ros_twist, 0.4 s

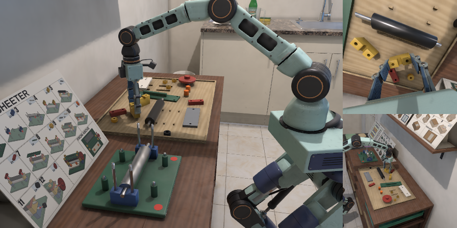R 596 -285 57, 0 0 -100, -30 95 0, 67. Base. Camera 550 827 548, -8 -90 -44, -100 10 -1

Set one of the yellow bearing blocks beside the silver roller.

twist: {linear: {x: -0.021, y: 0.165, z: 0.111}, angular: {x: 0.01, y: -0.01, z: 0.52}}
gripper: {position: 0.054}
cmd_vel: {linear: {x: 0.000, y: 0.000}, angular: {z: 0.000}}
